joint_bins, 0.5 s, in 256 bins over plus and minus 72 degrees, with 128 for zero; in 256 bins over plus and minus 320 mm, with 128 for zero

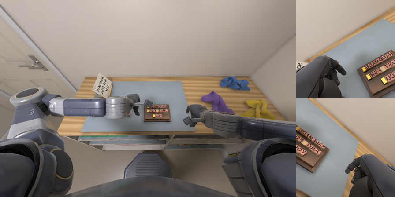R joints 78 98 -121 142 28 -56 87, 332 -228 157, 0 0 -100, 100 1 0, 42, tips 15 8 124, 15 85 125, 7 44 75, -10 40 66, -21 39 60. L joints 38 76 -99 129 36 -85 96, 386 54 177, 0 -17 -98, -100 0 0, 41, tips 15 -8 124, 15 -85 125, 7 -44 75, -10 -40 66, -22 -39 60. Torso joints 662. Base. Head 0 54. Camera 105 -1 663, 58 0 -81, 0 -100 0

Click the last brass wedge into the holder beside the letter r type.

133 134 131 128 134 134 124 111 128 128 128 128 128 128 128 128 128 128 128 128 128 128 128 128 128 129 129 129 127 128 109 128 128 128 128 128 128 128 128 128 128 128 128 128 128 128 128 128 128 128 128 128
